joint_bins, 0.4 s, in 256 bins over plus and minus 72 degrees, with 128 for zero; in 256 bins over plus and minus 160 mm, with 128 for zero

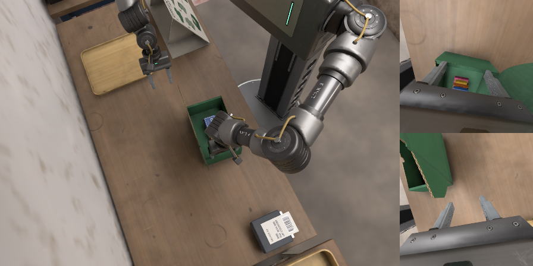R joints 86 46 -114 117 -41 -15 86, 466 -202 179, 17 37 -91, 92 -40 0, 60. L joints 84 18 -121 98 -58 -10 56, 465 155 101, 0 0 -100, 92 -40 0, 88. Torso joints 864. Base. Camera 726 422 1325, -19 -30 -94, -74 66 -6

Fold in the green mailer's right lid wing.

128 128 128 127 128 129 127 139 128 127 128 127 128 128 128 204 128 128 128 128
